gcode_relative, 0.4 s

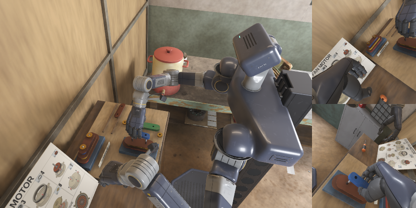R 436 61 149, -1 -1 -100, 3 100 -1, 18, tips 15 31 123, 22 65 125, 3 64 125, -12 62 122, -27 62 109. L 438 334 215, -1 -1 -100, -94 33 0, 40, tips 15 -19 124, 21 -74 126, 4 -74 126, -12 -75 122, -27 -76 110. Base. Camera 269 640 912, 12 -72 -69, -98 -20 4

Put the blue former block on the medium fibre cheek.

T1 G91 G1 X-1.0 Y1.1 Z-1.1 A0.3 B0.0 C0.5 S3.2
T2 G91 G1 X0.0 Y0.0 Z0.0 A0.0 B0.0 C0.0 S40.0
